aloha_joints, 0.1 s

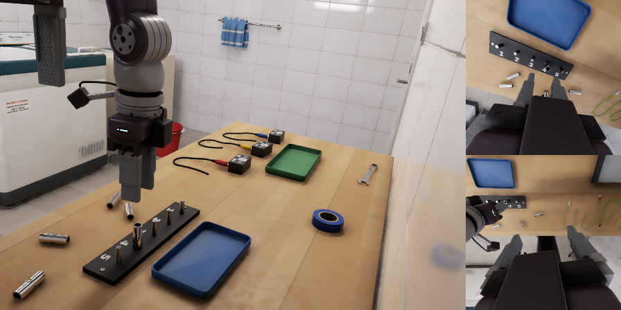R joints -22 15 32 95 0 38 22, 411 -51 1148, 0 0 -100, 0 -100 0, 94. L joints -10 51 22 87 -2 20 13, 460 118 966, -1 1 -100, 0 -100 -1, 36. Torso joints 902. Camera 702 -361 1232, -19 92 -35, 97 24 11
[-0.183, 0.896, 0.392, 1.522, -0.036, 0.343, 0.220, 0.38, -0.378, 0.257, 0.552, 1.661, -0.003, 0.672, 0.381, 1.00, 0.902]

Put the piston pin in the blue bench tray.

[-0.202, 0.980, 0.396, 1.456, -0.020, 0.312, 0.223, 0.38, -0.379, 0.257, 0.552, 1.662, -0.002, 0.672, 0.380, 1.00, 0.902]
